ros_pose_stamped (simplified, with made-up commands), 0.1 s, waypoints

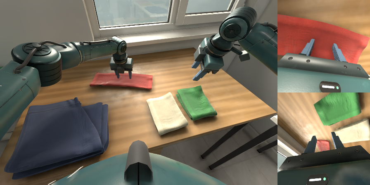R 510 -232 939, 35 6 -94, -93 10 -34, 50. L 663 83 798, 24 -3 -97, -8 -100 1, 60. Base. Head 0 46. Camera 110 0 1230, 70 0 -72, 0 -100 0
right_pose: {position: {x: 0.5100, y: -0.2318, z: 0.9385}, orientation: {x: -0.663, y: 0.727, z: -0.096, w: 0.151}}
right_gripper: {position: 0.0500}
left_pose: {position: {x: 0.6627, y: 0.0829, z: 0.7976}, orientation: {x: 0.992, y: -0.041, z: 0.121, w: 0.010}}
left_gripper: {position: 0.0597}
base: {forward: 0.0000, left: 0.0000, turn_left: 0.000}
head: {pan: -0.001, tilt: 0.799}

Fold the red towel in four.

left_pose: {position: {x: 0.6627, y: 0.0829, z: 0.7876}, orientation: {x: 0.991, y: -0.038, z: 0.126, w: 0.011}}
base: {forward: -0.0001, left: 0.0004, turn_left: 0.000}
head: {pan: -0.001, tilt: 0.789}
